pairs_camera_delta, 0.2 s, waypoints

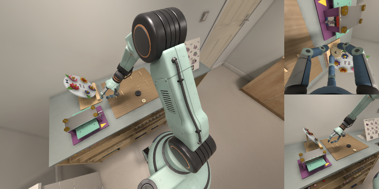R -256 8 658, -63 66 41, -78 -52 -36, 31, tips 0 -17 147, 23 13 148, -23 14 148. Base. Camera 691, 0 -57 -82

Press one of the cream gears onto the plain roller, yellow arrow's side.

position x=+0 y=+17 z=-20 rotation rx=+8.0 ry=-10.8 rz=-7.7 grip=-4 thumb thumb_x=+0 thumb_y=-1 thumb_z=+0 index index_x=-2 index_y=-1 index_z=-1 middle middle_x=+3 middle_y=+0 middle_z=-1
